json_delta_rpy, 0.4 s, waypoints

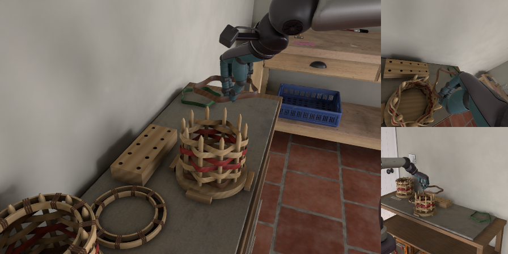R 529 24 234, 5 -5 -100, 75 -65 7, 0, tips 16 40 123, 23 51 126, 6 51 125, -10 42 56, -22 42 51. Base. Camera 390 637 525, 31 -80 -52, -93 -36 1

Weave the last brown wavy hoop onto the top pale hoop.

{"arm": {"position": {"x": 8.4, "y": 86.4, "z": -1.9}, "rotation": {"roll": -0.2, "pitch": -0.9, "yaw": -7.8}, "thumb": {"thumb_x": 3.3, "thumb_y": 36.0, "thumb_z": -21.0}, "index": {"index_x": -6.4, "index_y": -20.6, "index_z": -10.2}, "middle": {"middle_x": -1.4, "middle_y": -18.3, "middle_z": -11.5}, "ring": {"ring_x": -0.1, "ring_y": 0.6, "ring_z": 0.0}, "little": {"little_x": 0.6, "little_y": -0.4, "little_z": 0.8}}, "base": {"forward": 0.0, "left": 0.1, "turn_left": 0.0}}
